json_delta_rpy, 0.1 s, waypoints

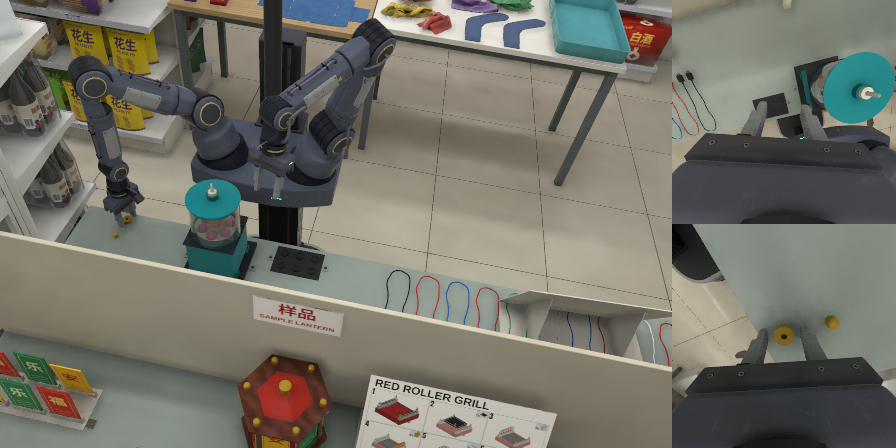R 243 -425 19, 0 -1 -100, 95 -31 0, 46. L 361 78 383, 19 -7 -98, -34 -94 0, 48. Base. Camera 1426 352 1457, -68 -5 -74, -16 98 8

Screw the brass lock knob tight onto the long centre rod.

{"right": {"position": {"x": 0.2, "y": -0.2, "z": -0.2}, "rotation": {"roll": 0.6, "pitch": -0.2, "yaw": -0.5}, "grip": 0.06}, "left": {"position": {"x": 0.1, "y": 0.0, "z": 0.0}, "rotation": {"roll": 0.2, "pitch": 0.1, "yaw": -0.6}}}
